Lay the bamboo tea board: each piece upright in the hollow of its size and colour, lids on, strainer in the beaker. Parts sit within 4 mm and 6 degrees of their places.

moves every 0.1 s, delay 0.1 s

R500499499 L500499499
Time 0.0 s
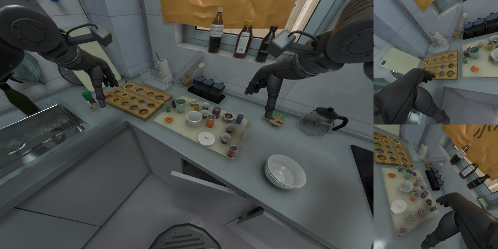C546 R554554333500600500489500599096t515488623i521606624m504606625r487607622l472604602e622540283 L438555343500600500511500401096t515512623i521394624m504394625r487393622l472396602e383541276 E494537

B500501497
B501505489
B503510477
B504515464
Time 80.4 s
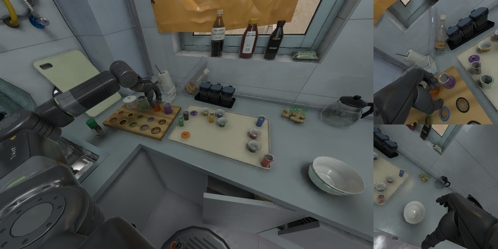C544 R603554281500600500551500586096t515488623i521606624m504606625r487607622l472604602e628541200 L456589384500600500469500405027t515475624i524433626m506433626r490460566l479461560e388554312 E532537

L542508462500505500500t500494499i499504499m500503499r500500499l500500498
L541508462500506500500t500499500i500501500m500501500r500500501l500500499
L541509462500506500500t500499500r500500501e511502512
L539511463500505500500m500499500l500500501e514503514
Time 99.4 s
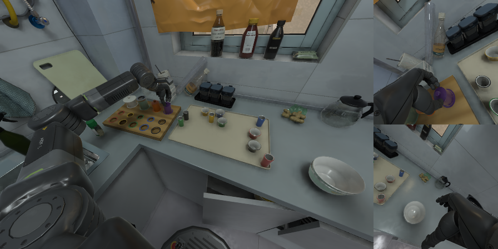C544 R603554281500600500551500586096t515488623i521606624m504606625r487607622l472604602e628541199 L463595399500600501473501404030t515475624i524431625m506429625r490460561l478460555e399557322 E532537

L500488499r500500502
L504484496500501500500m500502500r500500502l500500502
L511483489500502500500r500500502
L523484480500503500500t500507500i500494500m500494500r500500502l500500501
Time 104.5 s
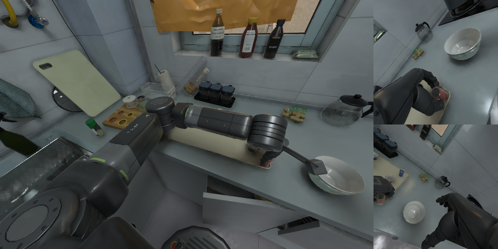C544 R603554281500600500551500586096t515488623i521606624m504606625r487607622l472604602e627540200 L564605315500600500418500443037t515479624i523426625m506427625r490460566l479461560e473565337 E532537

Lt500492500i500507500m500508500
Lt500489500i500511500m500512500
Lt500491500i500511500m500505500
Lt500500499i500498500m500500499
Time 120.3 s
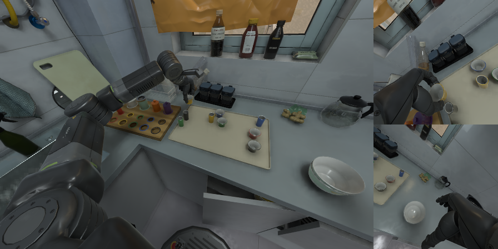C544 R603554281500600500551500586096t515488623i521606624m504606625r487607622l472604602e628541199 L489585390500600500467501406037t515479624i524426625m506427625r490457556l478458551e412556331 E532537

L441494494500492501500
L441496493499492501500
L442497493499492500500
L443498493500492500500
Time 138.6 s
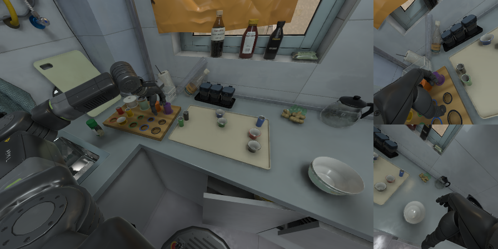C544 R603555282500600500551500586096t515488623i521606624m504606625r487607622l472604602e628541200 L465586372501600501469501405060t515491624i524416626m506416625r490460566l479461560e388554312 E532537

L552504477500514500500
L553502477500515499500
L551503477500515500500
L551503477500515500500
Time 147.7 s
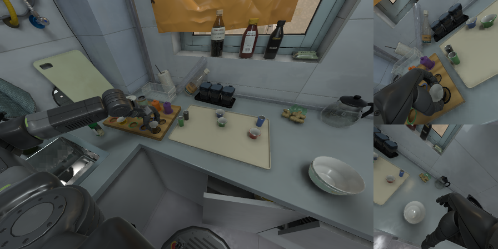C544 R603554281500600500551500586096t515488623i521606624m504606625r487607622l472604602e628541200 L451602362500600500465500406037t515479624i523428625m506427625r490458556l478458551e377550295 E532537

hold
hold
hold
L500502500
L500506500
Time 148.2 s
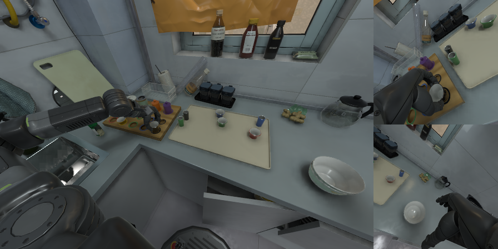C544 R603554281500600500551500586096t515488623i521606624m504606625r487607622l472604602e628541200 L451602362500600500465500406037t515479624i523428625m506427625r490458556l478458551e377550295 E532537

L500508499
L500508499
L500506499
L501505500t500492499i500503500m500505499r500499500
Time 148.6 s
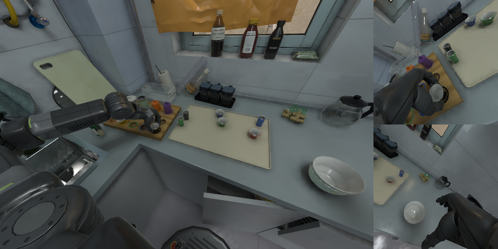C544 R603554281500600500551500586096t515488623i521606624m504606625r487607622l472604602e628541200 L451606362500600500465500406037t515479624i523428625m506427625r490458556l478458551e377550295 E532537

L501503500t500497500i500501500m500502500
Lt500501500i500499500m500499500r500501500
L500500499t500501500r500501500
Lt500501500i500498500m500498500
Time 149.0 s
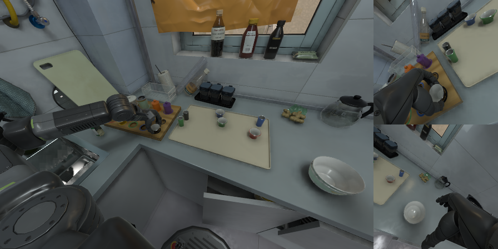C544 R603554281500600500551500586096t515488623i521606624m504606625r487607622l472604602e628541200 L451607362500600500465500406040t515481624i524426626m506426626r490458556l478458551e377550296 E532537

Lt500502500i500497500m500497500
Lt500505500i500494500m500494500r500500501l500501501
Lt500509500i500491500m500492500r500501504
Ll500501504
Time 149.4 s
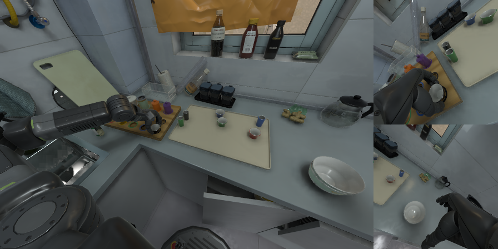C544 R603554281500600500551500586096t515488623i521606624m504606625r487607622l472604602e628541200 L451607362500600500465500406048t515484624i524421626m506421626r490458557l478459551e377550295 E532537

Lr500501507l501503504
Ll501502505
L500496500r500500504l501501504
L500490499r500500502
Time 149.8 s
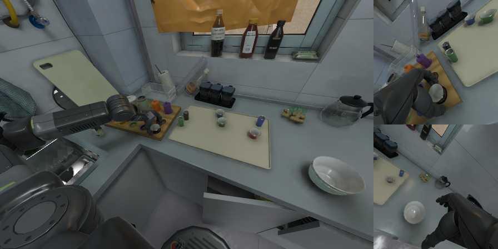C544 R603554281500600500551500586096t515488623i521606624m504606625r487607622l472604602e628541200 L451607362500600500465500406059t515490624i524416626m506416625r490460564l478461557e377550295 E532537

L502483501r500500502
L506477503500499499500l500500501
L515475509500495500500t500495500i500505500m500505500
L528476516500490500500
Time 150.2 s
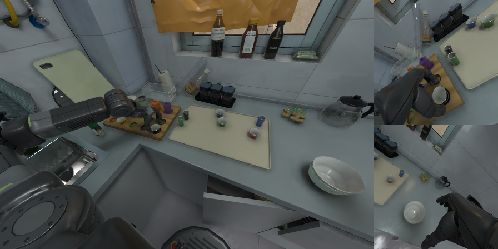C544 R603554281500600500551500586096t515488623i521606624m504606625r487607622l472604602e628541200 L453600363500600500466500406059t515490624i524416626m506416625r490460566l478461559e379551299 E532537

L538481522500486500500t500495500i500505500m500505500
L542485525500484500500t500496500i500505500m500504500
L542488525500483500500t500499500i500501500m500501500
L541490524501482500500t501494499i500503499m500504499r500500498l501500499e549505544
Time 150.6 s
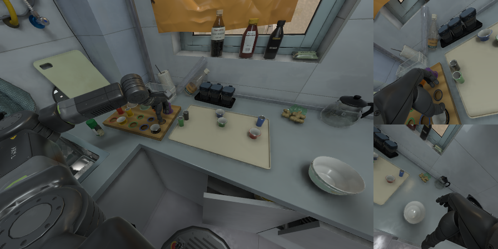C544 R603554281500600500551500586096t515488623i521606624m504606625r487607622l472604602e628541200 L468593372500600499486499401046t515484624i524423626m506423626r490460566l478461559e394556319 E532537

L541493523501482500500t501500500i500501500m500501500r500501500l501500500
L541497524501483501500t500496500i500503500m500503500r500500499
L534503520500487501500t500501500i500500501m500499500r500500501l500500501
L524509514501492500500
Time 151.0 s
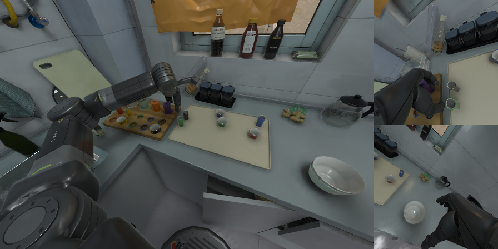C544 R603554281500600500551500586096t515488623i521606624m504606625r487607622l472604602e628541199 L484591383500600500511500401041t515481624i524425625m506425625r490460565l479461559e415557333 E532537

L512512507501496500500i500499500
L504511502
L500507499
L499504499
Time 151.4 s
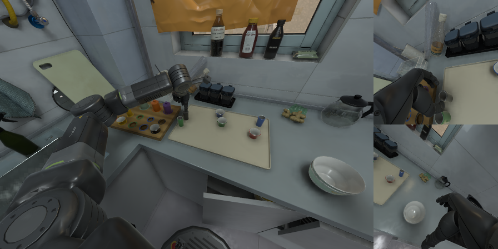C544 R603554281500600500551500586096t515488623i521606624m504606625r487607622l472604602e627541199 L489596386500600500516500401043t515482624i524424626m506424625r490460566l479461560e419559334 E532537

L500502499
hold
hold
hold
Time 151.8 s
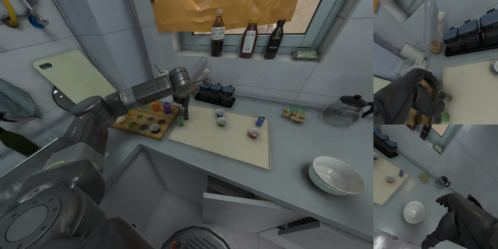C544 R603554281500600500551500586096t515488623i521606624m504606625r487607622l472604602e627541199 L489597386500600500516500401043t515482624i524424626m506424625r490460566l479461560e419559334 E532537

hold
hold
L498498499
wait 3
L500505499
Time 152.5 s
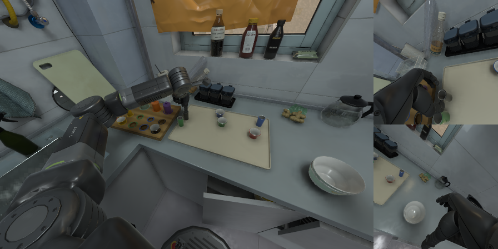C544 R603554281500600500551500586096t515488623i521606624m504606625r487607622l472604602e627541199 L489597386500600500516500401043t515482624i524424626m506424625r490460566l479461560e419559334 E532537

L500512499
L499516499
L499516499t500498500i500502500m500502500
L499512499t500497500m500501500
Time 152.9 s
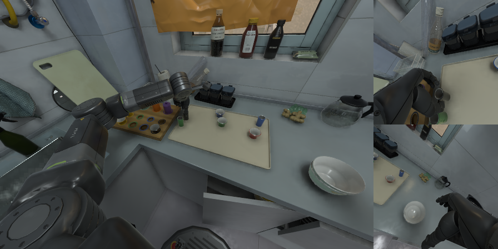C544 R603554281500600500551500586096t515488623i521606624m504606625r487607622l472604602e627541199 L489603386500600500516500401043t515482624i524425626m506424625r490460566l479461560e418562334 E532537

L500508500t500492499i500504499m500503499r500500498l500499498
Lt499500500i500501500m501500500r500499500l500499500
Lt500497500i500503500m500502500r500500499l501500500
Lt500502501i500499501m500501501r500500501l500500501
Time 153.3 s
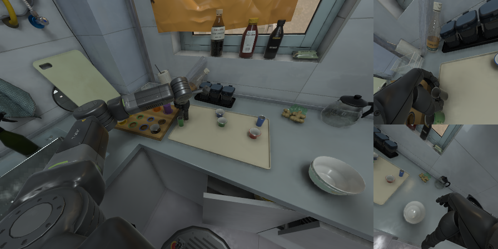C544 R603554281500600500551500586096t515488623i521606624m504606625r487607622l472604602e627541199 L489605386500600500516500401035t515478624i524428626m506427625r490460565l479461559e418563334 E532537

Lt500497500i500504500m500504500
Lt500492500i500510500m500509500
Lt500489500i500509500m500512500
Li500506500m500505500
L499499499t500498499i499503499m500500499
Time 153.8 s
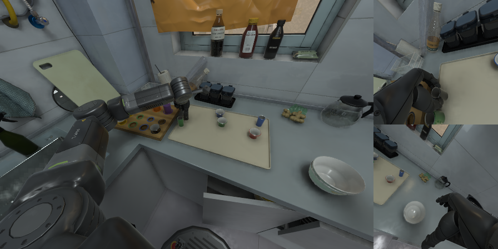C544 R603554281500600500551500586096t515488623i521606624m504606625r487607622l472604602e627541199 L489605386500600500516500401025t515474625i524434626m506434626r490460566l478461560e418562334 E532537

Lt501494498i499505498m500502498r500500499l501500499e499496500
Lt501489497i499507498m500504498r500500497l501500497
Lt501487497i499507498
L500497499i499508498m500505499r500500497l501500497
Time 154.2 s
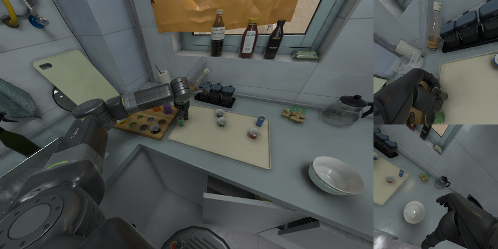C544 R603554281500600500551500586096t515488623i521606624m504606625r487607622l472604602e627541199 L489605386500600500516500401024t515474624i524435626m506434625r490460564l479461557e418561334 E532537

L500494499r500500497
L500488499r500500497l500500498
L500482499
L500481499r500500497l500500498
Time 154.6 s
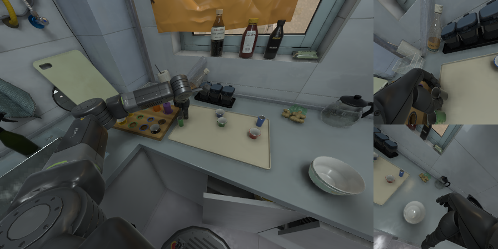C544 R603554281500600500551500586096t515488623i521606624m504606625r487607622l472604602e627541199 L489601386500600500516500401024t515474624i524435626m506434625r490460560l479460555e418560334 E532537

L499485499
L499490499t502487497r500499497l500499498
hold
hold
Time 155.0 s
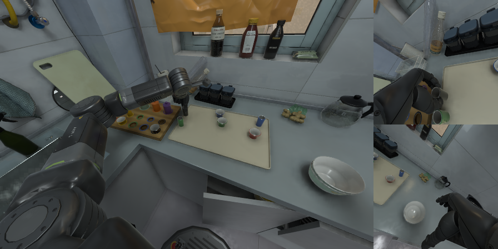C544 R603554281500600500551500586096t515488623i521606624m504606625r487607622l472604602e627541199 L489597386500600500516500401024t515474624i524435626m506435625r490459557l479460552e418559334 E532537

Lr499499499l500499499
hold
L500498500
L499493499r500498499
L496486498
L486479496500501499500
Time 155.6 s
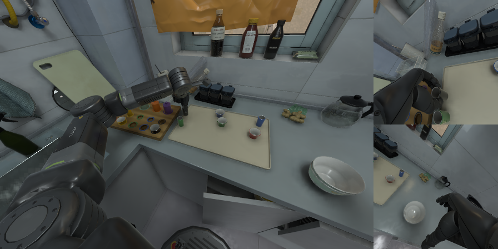C544 R603554281500600500551500586096t515488623i521606624m504606625r487607622l472604602e627541199 L489596386500600500516500401024t515474625i524435626m506435625r490457556l478459551e418558334 E532537

L474477493500502499500
L460483489500503500500
L450492487499504500500
L446501486499504500500
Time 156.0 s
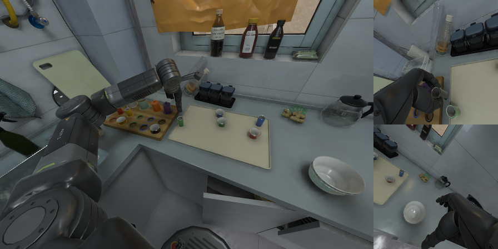C544 R603554281500600500551500586096t515488623i521606624m504606625r487607622l472604602e627541199 L477589382500600500513500401024t515474625i524435626m506435625r490457556l478459551e404556327 E532537

L449507487500504500500
L461514489500503500500
L475517493
L489516496
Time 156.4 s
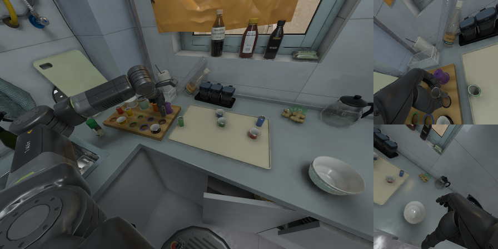C544 R603554281500600500551500586096t515488623i521606624m504606625r487607622l472604602e628541200 L458593378501600500508500400024t515474625i524435626m506435625r490457556l478459551e390555314 E532537

L497512499
L500506500
L500503499
hold
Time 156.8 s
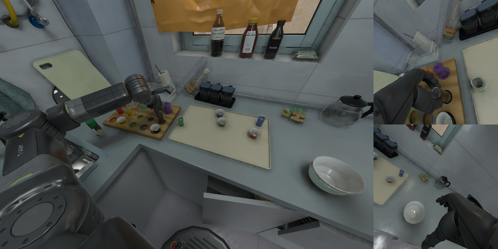C544 R603554281500600500551500586096t515488623i521606624m504606625r487607622l472604602e628541199 L456597377500600500508500400024t515474625i524435626m506435625r490457556l478459551e389555313 E532537

hold
hold
L501502500
L501506500
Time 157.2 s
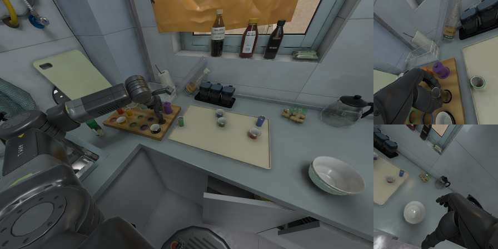C544 R603554281500600500551500586096t515488623i521606624m504606625r487607622l472604602e628541200 L456598377501600500508500400024t515474625i524435626m506435625r490457556l478459551e389555313 E532537

L500508499
L500508499
L500507499
L500505499t501490498i499505499m500504499
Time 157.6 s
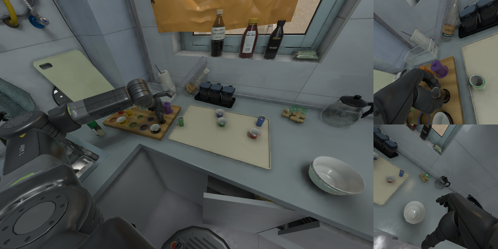C544 R603554281500600500551500586096t515488623i521606624m504606625r487607622l472604602e628541200 L457602378500600500508500400024t515474625i524435626m506435625r490457556l478459551e389556313 E532537

L500502499t500497500i500502500m500501500
L500500499t500501500i500499500m500499500
L500500499t500501500
Lt500502500i500498500m500498500
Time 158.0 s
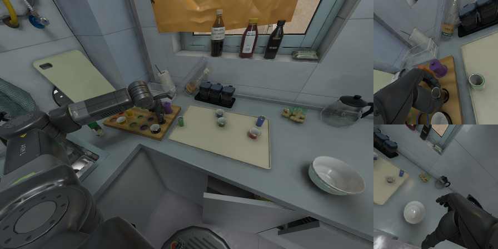C544 R603554281500600500551500586096t515488623i521606624m504606625r487607622l472604602e628541200 L457603378501600500508500400027t515475625i524434626m506433625r490457556l478459551e389556313 E532537

Lt500502500i500498500m500497500
Lt500505500i500493500m500494500r500501501l500501501
Lt500506500i499491500m500492500r500501502l500501504
Lr500502506l500501503
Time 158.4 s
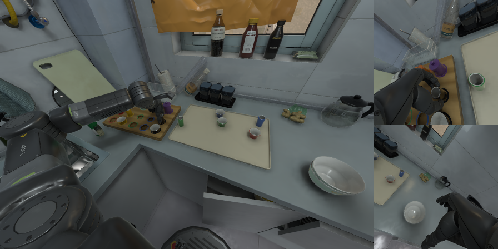C544 R603554281500600500551500586096t515488623i521606624m504606625r487607622l472604602e628541200 L457603377500600500508500400038t515480625i524427626m506427626r490458557l478459553e389556313 E532537

Lr500501504l501501506
Li500500499r500501506
L500495499r500501505l501501504
L500490499r500501503
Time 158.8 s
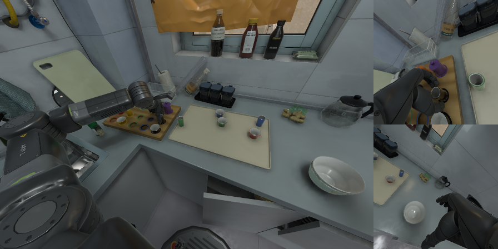C544 R603554281500600500551500586096t515488623i521606624m504606625r487607622l472604602e628541200 L457603377500600500508500400043t515482625i524424625m506424626r490460564l479461559e389556313 E532537

L502483498500501500500r500500502
L506479498500502500500
L517479498500505500500t500505500i500495501m500495500
L532483497500509500500t500508500i500491501m500492500e515499516
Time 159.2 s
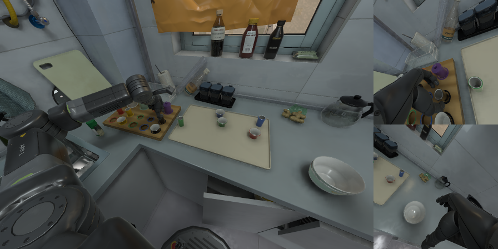C544 R603554281500600500551500586096t515488623i521606624m504606625r487607622l472604602e628541200 L460595377501600500505500400046t515483625i524423625m506423626r490460566l479461560e391555315 E532537

L544489495500514501500i500493500e523501522
L551492494500517500500e526501523
L552496494500518500500
L550497494501519500500
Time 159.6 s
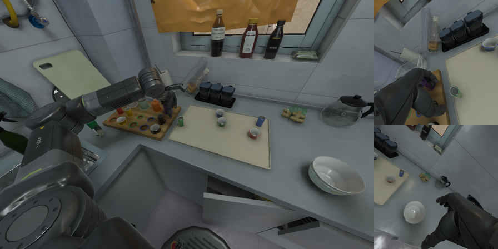C544 R603554281500600500551500586096t515488623i521606624m504606625r487607622l472604602e628541199 L479592376500600499482499402059t515490625i524416625m507416626r490460566l479461560e401556324 E532537

L548499494501519500500
L546499494500519499500
L546500494500518499500
L547501494500518499500e530501515
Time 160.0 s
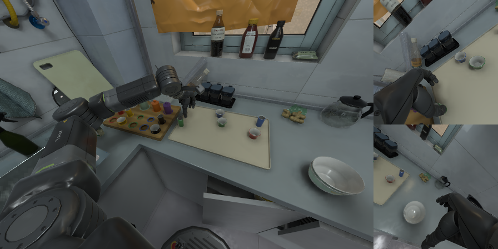C544 R603554281500600500551500586096t515488623i521606624m504606625r487607622l472604602e628541199 L499593374500600499456500410059t515490625i524416625m507416626r490460566l479461560e413558331 E532537

L548501495500519500500
L549502495501519500500
L550504494501518499500
L551507494500518499500
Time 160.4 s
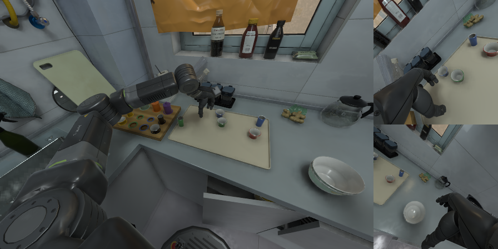C544 R603554281500600500551500586096t515488623i521606624m504606625r487607622l472604602e627541199 L520594372500600500434500425059t515490625i524416625m507416626r490460566l479461560e427559337 E532537

L544509495500514500500
L534513495501510500500
L521514497501506499500
L508512499
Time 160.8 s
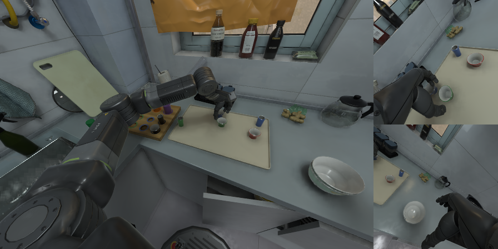C544 R603554281500600500551500586096t515488623i521606624m504606625r487607622l472604602e627541199 L534599370499600500423500436059t515490625i524416625m507416626r490460566l479461560e439562340 E532537

L501508500
L498505499
hold
hold
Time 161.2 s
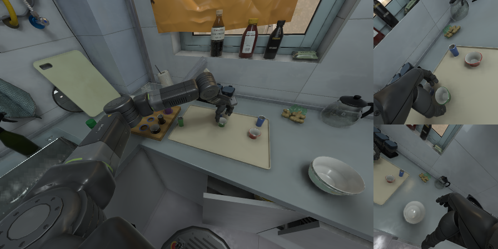C544 R603554281500600500551500586096t515488623i521606624m504606625r487607622l472604602e627541199 L535602370500600500423500437059t515490625i524416625m507416626r490460566l479461560e439564339 E532537

hold
L499505500e500499500
L499510499
L499513499
L499514499t500498500i500502500m500502500
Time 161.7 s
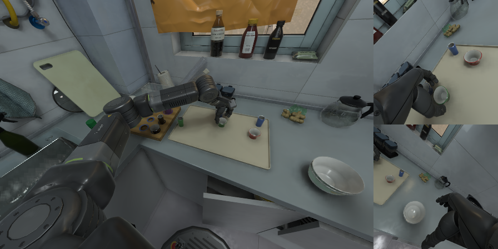C544 R603554281500600500551500586096t515488623i521606624m504606625r487607622l472604602e627541199 L535606370500600500423500437059t515490625i524416625m507416626r490460566l479461560e439565339 E532537

L499511500t500495500r500500499
L499508500t500498500r500501500
Lt500497500i500502500m500502500r500500499
Lt500501500i500501500m500500499r500500501
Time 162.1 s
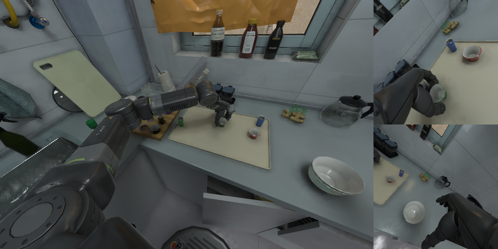C544 R603554281500600500551500586096t515488623i521606624m504606625r487607622l472604602e627541199 L535610370500600500423500437054t515487625i524418625m506418626r490460566l479461560e438566339 E532537

hold
Lt500496500i500505500m500506500
Lt500490500i500511500m500511501
Lt500489500i500512500m500512501
Lt500499500i500501500m500501500r500500499
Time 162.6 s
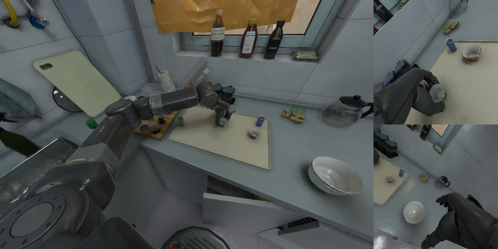C544 R603554281500600500551500586096t515488623i521606624m504606625r487607622l472604602e627541199 L535610370500600500423500437039t515481625i524427626m506427626r490460567l479461560e438566339 E532537

Lt501495498i500500499m500501498r500500498l500500499
Lt501490498i499502499m500503498r500500497l500500497
L499497499t501489498i499505499m500505498r500500497l501500497
L499494499t500490498i499506499m500507498r500500497l501499497
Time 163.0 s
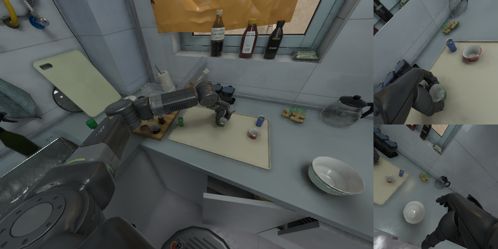C544 R603554281500600500551500586096t515488623i521606624m504606625r487607622l472604602e627541199 L535609370500600500423500437038t515479624i523427625m507426625r490460564l479461557e438566339 E532537

L500488499i500507499r500500497
L500483499r500500497l500499498
L499482499i500505499m499506499r500500497l500500498
L499485499
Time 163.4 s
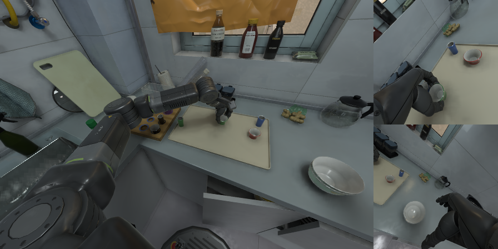C544 R603554281500600500551500586096t515488623i521606624m504606625r487607622l472604602e627541199 L535604370500600500423500437037t515479624i524428625m506427625r490460560l479460554e439564339 E532537

L499490500t501489498r500499497l500499498
hold
hold
Lr499499499l500499499
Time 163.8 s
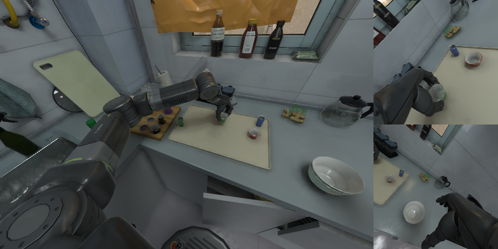C544 R603554281500600500551500586096t515488623i521606624m504606625r487607622l472604602e627541199 L535602370500600500423500437037t515479624i524428625m506427625r490459557l478458552e439563339 E532537

hold
L499498499
L496494499i499505499r500499499l500500499
L490489500500499500500
L476486501500496500500
L462485501500494500500
L450486502500492500500e458491491
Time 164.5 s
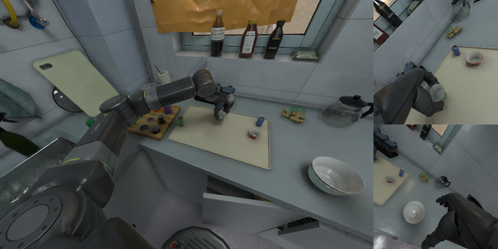C544 R603555281500600500551500586096t515488623i521606624m504606625r487607622l472604602e627541199 L528598371500600500425500434037t515479624i524428625m506427625r490458556l478458551e431561338 E532537

L445488502500491500500e455491487
L444491502499490500500e455493484
L443492502500489500500e455494480
L443493502500489500500e456494477
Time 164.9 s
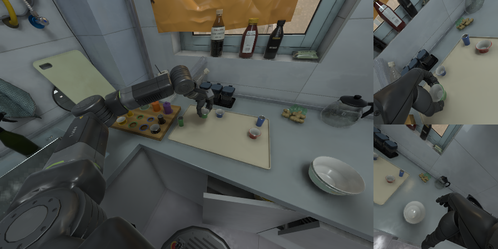C544 R603554281500600500551500586096t515488623i521606624m504606625r487607622l472604602e628541199 L506593371501600500434501425037t515479624i524428625m506427625r490458556l478458551e412558331 E532537

L444493502500489500500t500490498r500499500
L444494501499488500500
L444494501500488500500
L444494502500488501500
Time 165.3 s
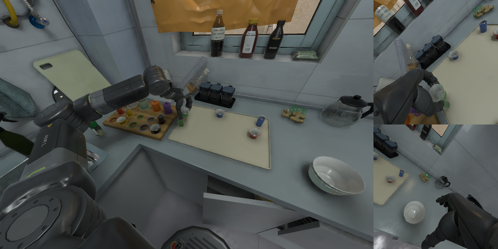C544 R603554281500600500551500586096t515488623i521606624m504606625r487607622l472604602e628541199 L483591372501600500448501415037t515479624i524428625m506427625r490457556l478458551e396556320 E532537

L444495502500487501500
L445495502500488500500
L444495501500488500500
L444496501500488500500
